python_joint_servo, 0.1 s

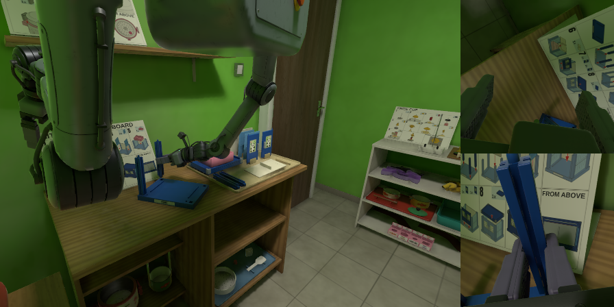R joints 20 42 -81 70 43 -1 -118, 530 -279 121, 93 24 -28, 25 -97 0, 21. L joints 7 2 -21 114 20 -90 37, 524 128 333, 49 -11 -86, 47 -80 37, 94. Torso joints 677. Base. Camera -233 418 500, 47 -82 -33, -86 -51 2
right.servo_j([0.350, 0.735, -1.421, 1.216, 0.755, -0.014, -2.058])
right.gripper.move(0.021)
left.servo_j([0.131, 0.041, -0.361, 1.996, 0.349, -1.579, 0.639])
left.gripper.move(0.094)
torso.move(0.677)
base.move(0.000, 0.000, 0.000)

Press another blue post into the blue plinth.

right.servo_j([0.350, 0.736, -1.421, 1.215, 0.755, -0.013, -2.058])
right.gripper.move(0.000)
